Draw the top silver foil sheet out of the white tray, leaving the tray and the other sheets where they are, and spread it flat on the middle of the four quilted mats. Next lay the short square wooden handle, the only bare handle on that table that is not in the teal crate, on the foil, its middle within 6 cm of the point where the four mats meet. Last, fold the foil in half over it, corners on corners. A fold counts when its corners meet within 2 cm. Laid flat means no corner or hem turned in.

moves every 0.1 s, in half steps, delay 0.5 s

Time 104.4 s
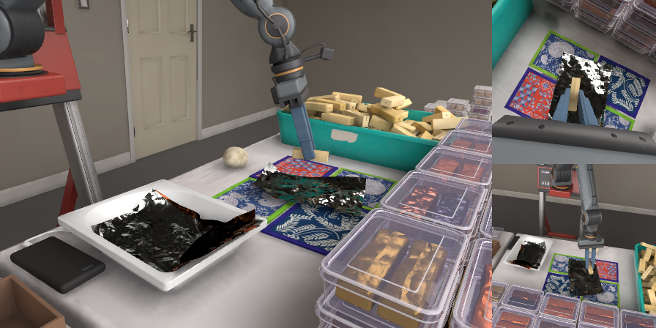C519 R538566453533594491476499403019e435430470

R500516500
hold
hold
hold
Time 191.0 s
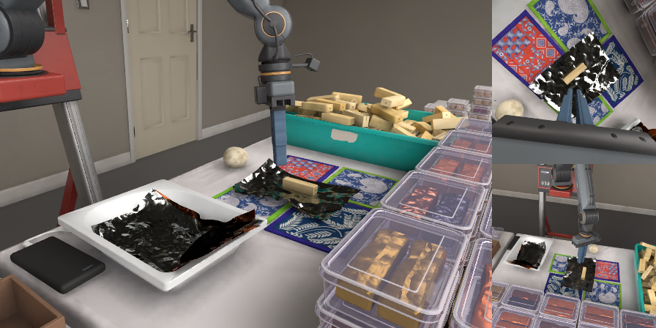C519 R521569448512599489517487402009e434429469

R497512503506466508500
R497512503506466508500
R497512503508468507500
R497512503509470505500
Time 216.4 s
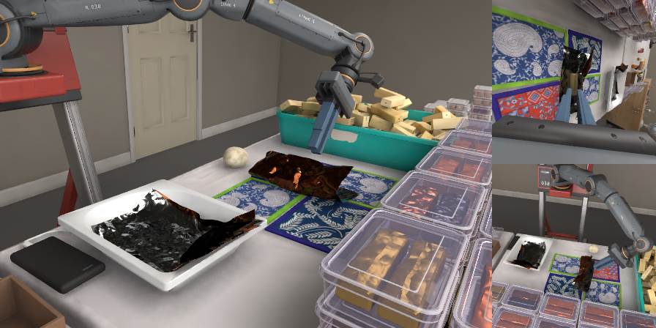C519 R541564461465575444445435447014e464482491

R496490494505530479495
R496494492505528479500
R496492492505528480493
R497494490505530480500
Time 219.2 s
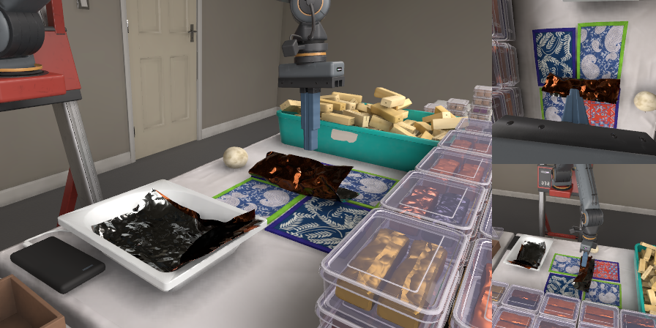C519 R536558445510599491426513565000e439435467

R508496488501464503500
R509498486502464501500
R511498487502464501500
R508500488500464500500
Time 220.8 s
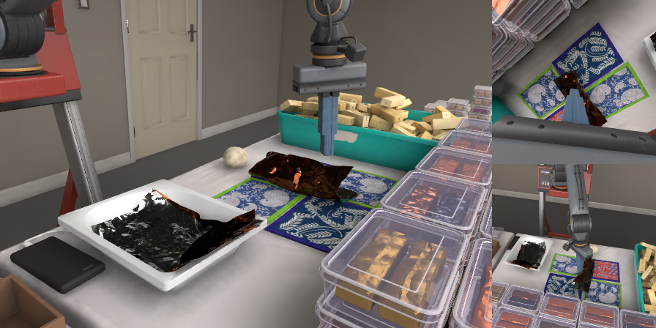C519 R543558435510599503403511477000e443442458

R507504492501466496500
R510506491502464494500
R509506493502466494500
R506504494501474496500
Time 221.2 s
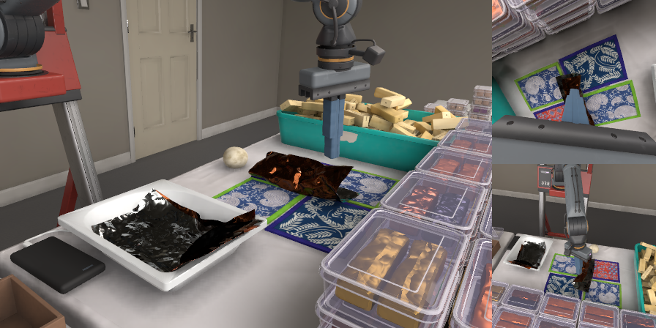C519 R545559433510599507413512452000e445446455

R503502497501480498500
hold
R503500499501498498500
hold
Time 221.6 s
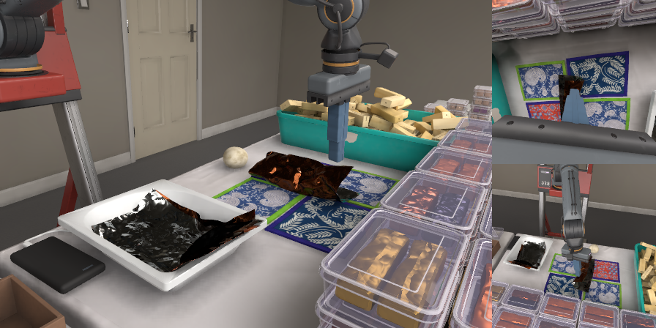C519 R547560431511599511430515430000e447449453

R500500500
hold
R500508500
R502516501499500502500
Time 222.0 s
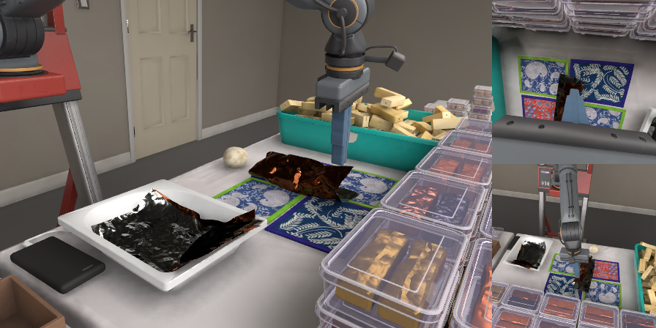C519 R548561430510599513442517420000e448451452

R503524503
R504528506
R506528508499500502500
R507524511496500505500
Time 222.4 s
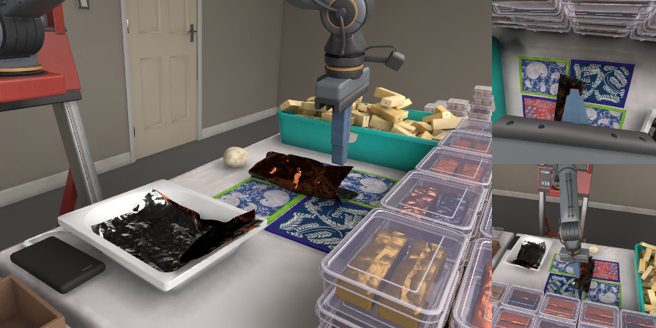C519 R548561430511598514442518420000e447451452

R507520509494500504500
R508520507494500504500
R507522509494500504500
R509520510492500504500
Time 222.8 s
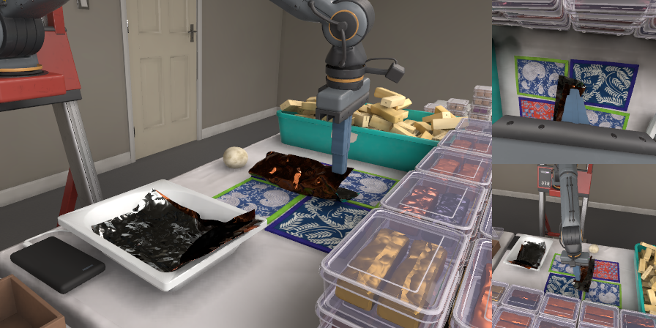C519 R549566431510599513442517420000e449454452

R506516508494500504500
R505512504497500503500
hold
hold
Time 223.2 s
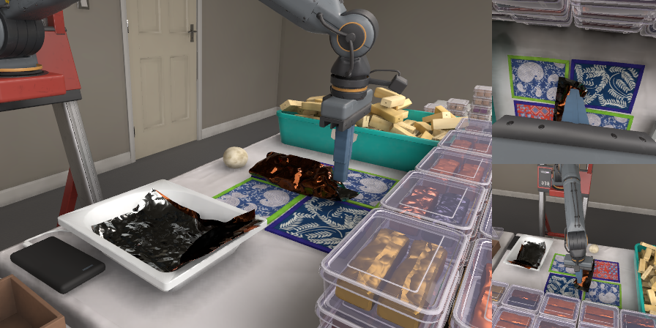C519 R551571433506599510441511420000e452459453

R500498500
hold
hold
hold
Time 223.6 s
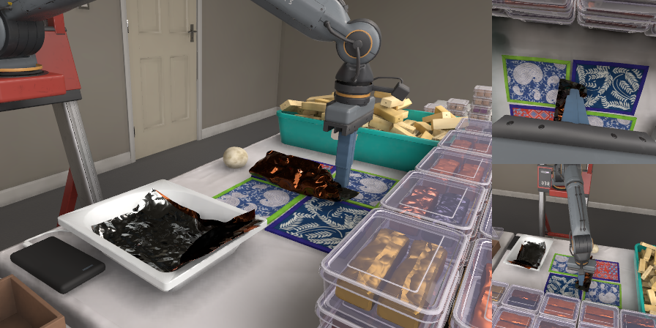C519 R552574435503600506441507419000e455463455

R498492499
R498484499
R498472499498500499500
R496464499
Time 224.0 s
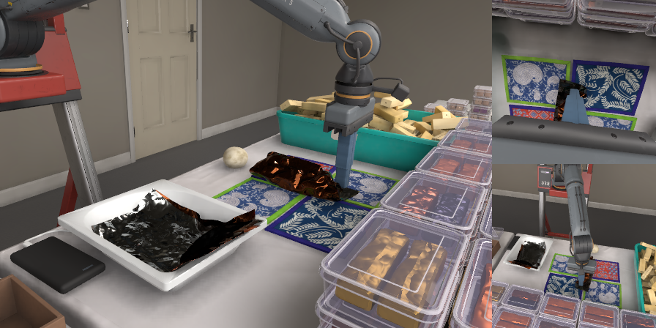C519 R552574435504600506441507419000e455463455

R497456503
R496456505
R497462508
R498472506
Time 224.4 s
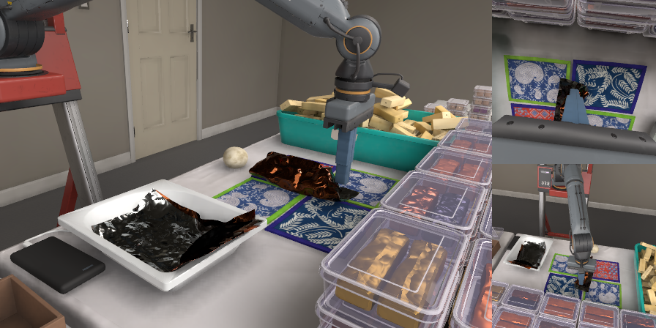C519 R552572435504600506441507420000e455462456

R499486504
hold
hold
hold
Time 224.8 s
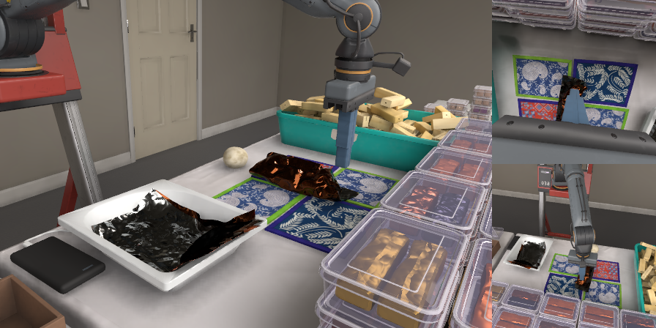C519 R551562435504600505441507419000e452456457

R499498508495498502510
R497498516487496508509
R495496526478494514500
R491496531473492516514
R491500537469492515500
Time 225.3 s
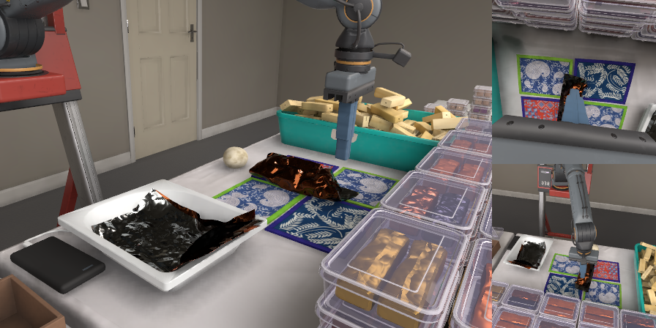C519 R551560436504600505441507419000e451454457

R493504538468492514511
R493506538468492514500
R494506536468494512505
R494510534466494512500
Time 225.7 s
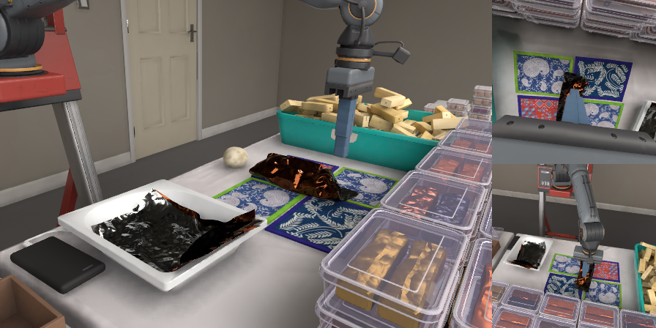C519 R550559439498600496443496418001e453455462

R495512532465494509505
R498512529466494507500
R498510525466496507505
R499510516465496505500
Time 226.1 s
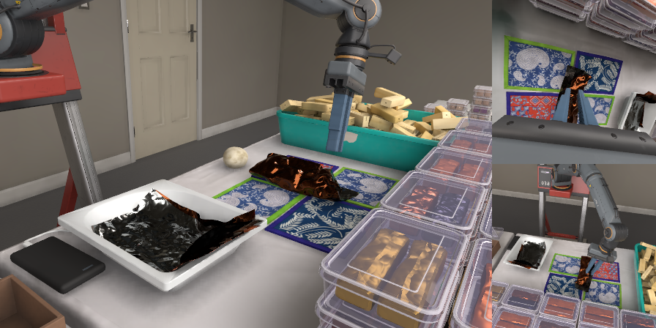C519 R549560448489595472450470418019e456459474

R499508510466496501500
R500506506472498501500
R501504504480500502500
R499502502489500500500
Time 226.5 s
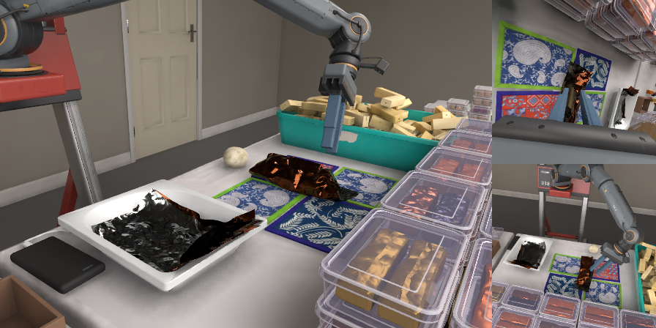C519 R548562455484584448457447427029e460467486

R500500500496498499503
hold
hold
hold
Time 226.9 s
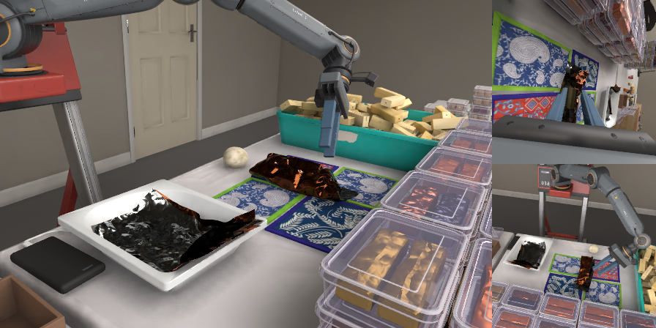C519 R548564458484569429459430442034e462476495

hold
hold
hold
R499502491502502505504
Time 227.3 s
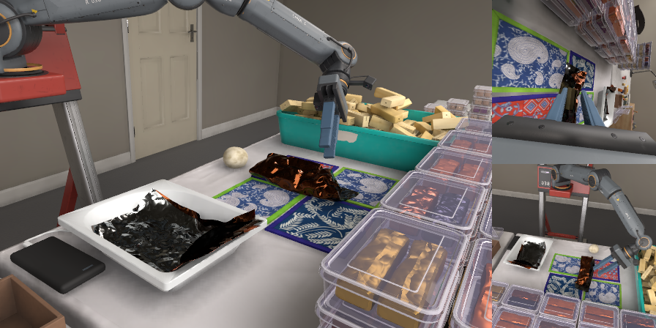C519 R548564458484565426459427445034e462478496

R499502478507504511515
R499504466512504515500
R500502458513504517510
R501506454512504519500
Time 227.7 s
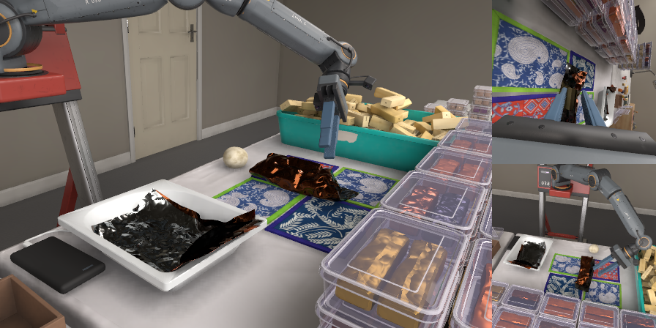C519 R548564458484565426459427445037e462478496

R499508455512504519500
R495510465510504514500
R493514472506502508500
R491516476
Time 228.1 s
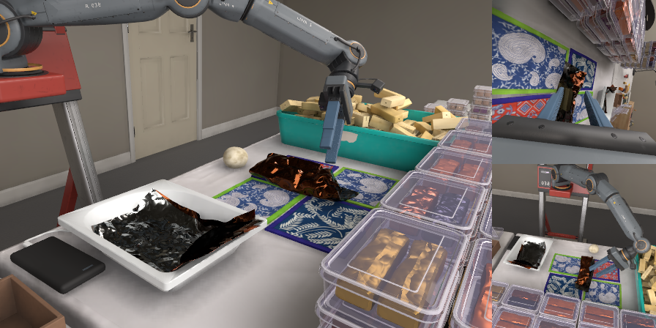C519 R547565453477568430465427441061e464482492

R490518480500500500503
R491518484
R491518482
R489520482
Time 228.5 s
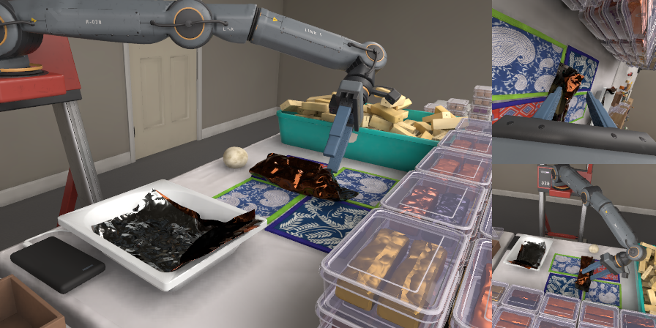C519 R547567444466570437471429436062e467499485

R489518482
R493514485
R495512490
hold
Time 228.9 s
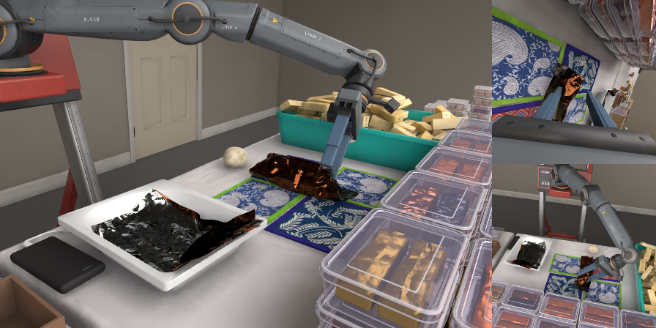C519 R545571440466570437472429436064e467496483

hold
R500500500
hold
R503500499500500500497
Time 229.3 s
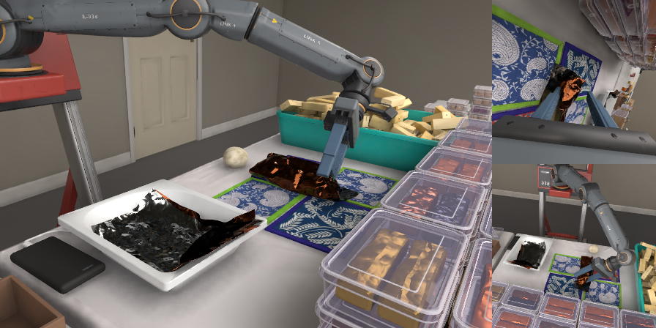C519 R543575436466570437472429436065e466493481

R507500498499498497500
R510502497496494494500
R517500495495488490495
R523498493494486487500
R526494492493484485500
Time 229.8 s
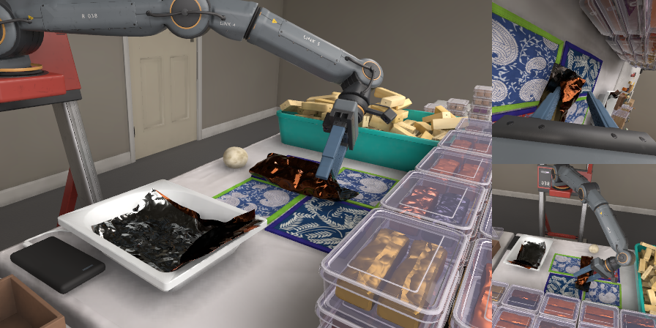C519 R543575436466570437472429436065e466493480

R524490491491484482500
R520482492489490482500
R517482495489496483500
R510480497490504486500
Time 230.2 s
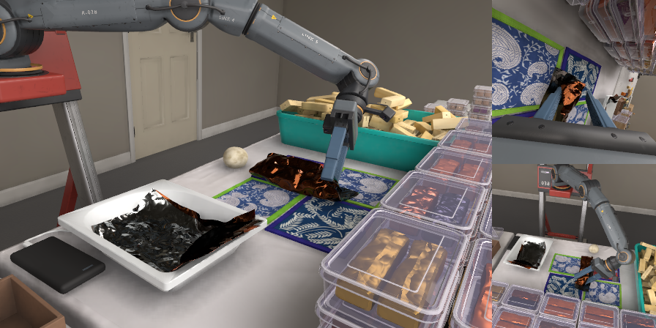C519 R546575435474570433472428436060e466489481

R503476497490510486500
R499476497488514485500
R494478500490514486500
R494482500491510489500
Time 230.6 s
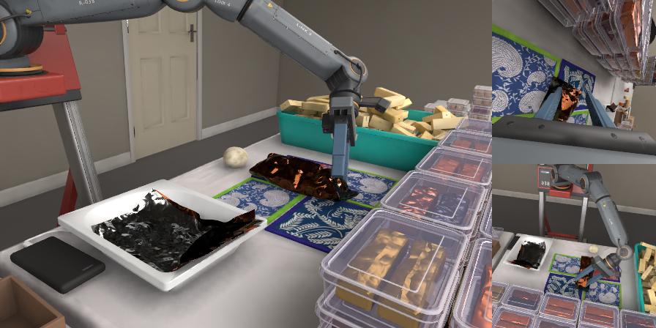C519 R551573433489567427468428439060e464479483

R494486498493508491500
hold
hold
hold
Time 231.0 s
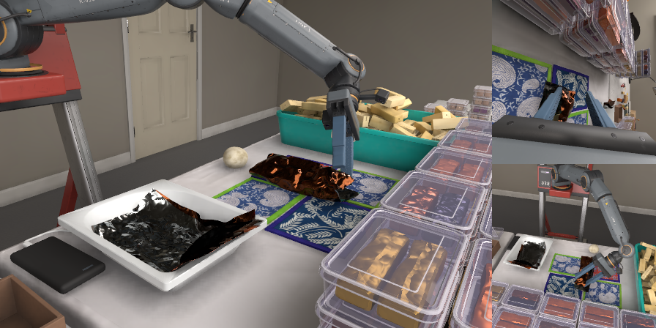C519 R551568433490562422456427448060e463478484

hold
R498496499499502497500
R495490496498502495500
R493486495496502492500
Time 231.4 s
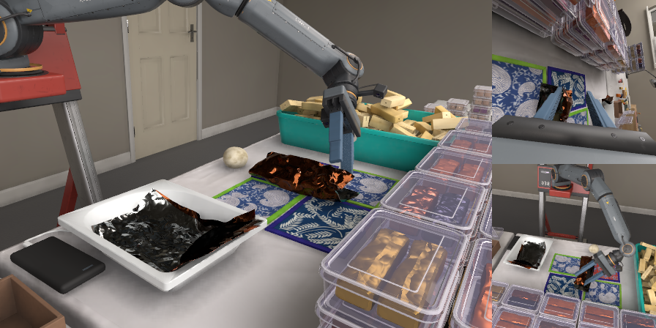C519 R551565433490559420450428453060e463476485

R493488495494504492500
R501498503497502497500
R507508509501500503500
R511516512504498506500
R512520515504498506500
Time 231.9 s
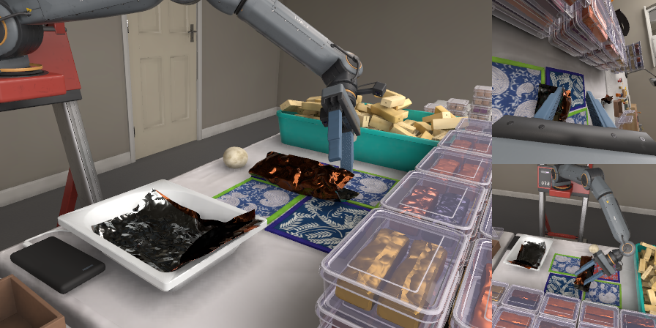C519 R550564432491559420447429454060e463475485

R513514517502498505500
R514508522502498505500
R516498527
R517494531
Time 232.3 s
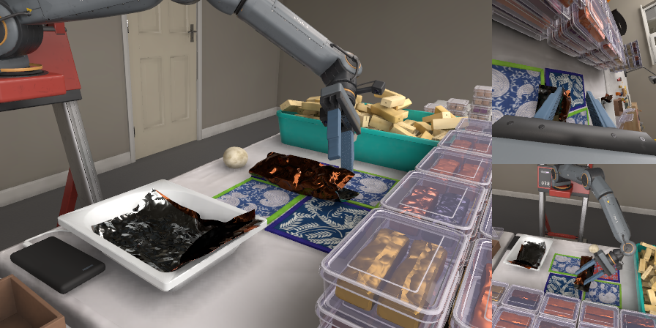C519 R550564433490558419446429455060e463475485

R512492525
R509494518
hold
R501498503
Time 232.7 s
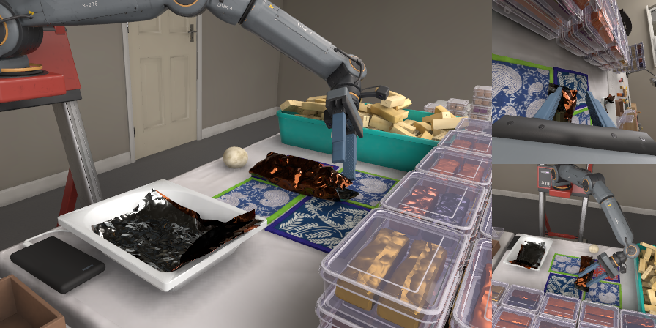C519 R553567437489560420449428453060e464482487

hold
hold
R500496500504504495503
R497492501508510488507
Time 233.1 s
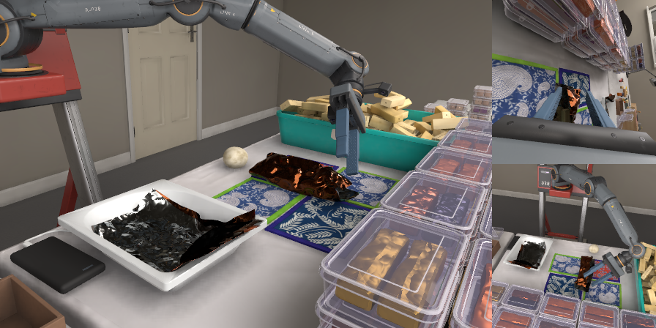C519 R556565442489560420449428453060e465486490

R496486501512516483500
R496484501515520480511
R494484500517522476500
R491486501517522476504
R489486500518524479500
